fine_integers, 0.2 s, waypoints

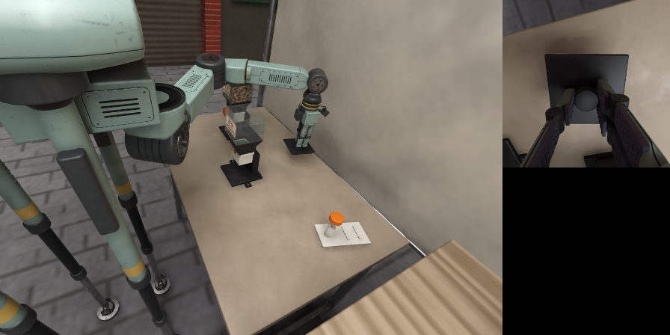R 773 117 97, 1 0 -100, -23 -97 0, 27. Base. Camera 187 -481 608, 40 65 -65, 89 -44 10
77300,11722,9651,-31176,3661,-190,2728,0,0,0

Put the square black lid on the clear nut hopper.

77308,11712,15079,-31155,3870,51,1792,-46,14,0
